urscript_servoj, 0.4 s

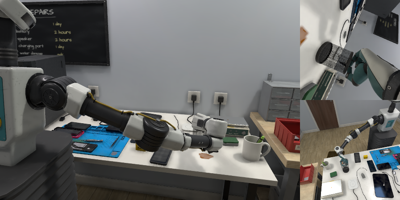R joints 9 67 40 -25 63 0, 475 -690 105, 88 -32 -34, 34 94 0, 0, tips 17 35 107, 19 53 108, 7 45 62, -10 43 56, -22 42 50. Torso joints 227. Camera -560 -607 543, 94 18 -29, 19 -98 1
servoj([0.1511, 1.1641, 0.6977, -0.4351, 1.1034, 0.0000])
rq_move(255)
set_thumb([0.017, 0.035, 0.107])
set_index([0.019, 0.053, 0.108])
set_middle([0.007, 0.045, 0.062])
set_ring([-0.010, 0.043, 0.056])
set_little([-0.022, 0.042, 0.050])
set_torso([0.227])

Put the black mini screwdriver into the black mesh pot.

servoj([0.1133, 1.1756, 0.7262, -0.3982, 1.0853, -0.0067])
set_thumb([0.017, 0.039, 0.105])
set_index([0.020, 0.048, 0.104])
set_little([-0.021, 0.042, 0.051])
